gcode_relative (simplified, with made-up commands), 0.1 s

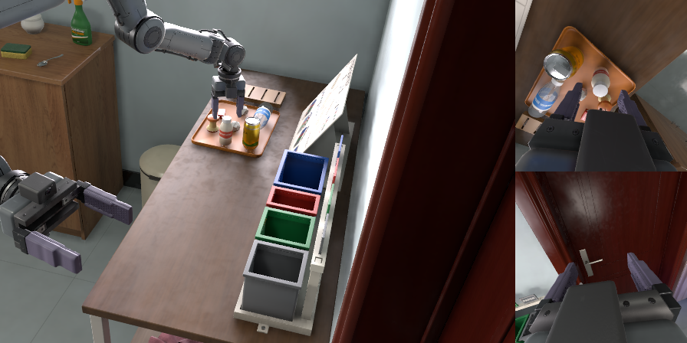R 438 -246 1286, 100 0 -4, 0 -100 0, 94. L 133 710 897, 0 0 -100, -75 -66 0, 68. Base. Camera 815 -651 1797, -30 75 -59, 90 44 9

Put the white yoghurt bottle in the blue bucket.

T2 G91 G1 X0.0 Y0.0 Z-13.7
